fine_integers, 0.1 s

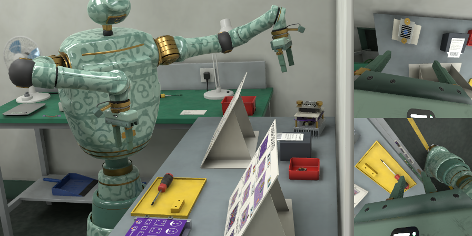R 421 -141 174, -1 -1 -100, -95 -32 1, 42. L 331 659 290, 15 12 -98, 56 -83 -1, 110. Base. Camera 1974 -815 754, -83 47 -29, 51 85 -8
42055,-14068,17438,25476,-18202,12,4223,33072,65930,29031,-29293,-8871,-2815,10979,0,0,0

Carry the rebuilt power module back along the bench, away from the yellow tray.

done
